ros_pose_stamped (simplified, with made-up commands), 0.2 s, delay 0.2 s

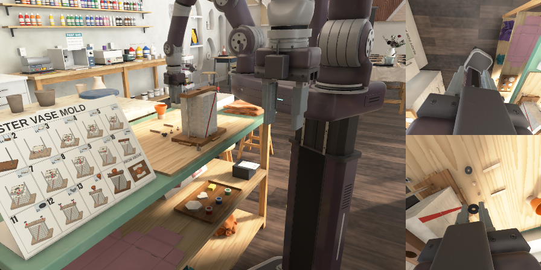R 204 -514 1022, 1 0 -100, 27 -96 1, 25. L 340 289 1156, -1 0 -100, 35 -94 0, 42. Base. Camera 700 655 1307, -45 -83 -34, -88 48 -3
right_pose: {position: {x: 0.2042, y: -0.5143, z: 1.0220}, orientation: {x: 0.991, y: 0.137, z: 0.006, w: 0.003}}
right_gripper: {position: 0.0254}
left_pose: {position: {x: 0.3399, y: 0.2888, z: 1.1556}, orientation: {x: 0.984, y: 0.178, z: -0.005, w: 0.002}}
left_gripper: {position: 0.0421}
base: {forward: 0.0000, left: 0.0000, turn_left: 0.000}

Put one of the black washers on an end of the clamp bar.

right_pose: {position: {x: 0.1414, y: -0.4876, z: 1.1060}, orientation: {x: 1.000, y: -0.023, z: 0.000, w: -0.003}}
right_gripper: {position: 0.0216}
left_pose: {position: {x: 0.3399, y: 0.2888, z: 1.1557}, orientation: {x: 0.984, y: 0.178, z: -0.005, w: 0.002}}
base: {forward: 0.0001, left: 0.0000, turn_left: 0.000}
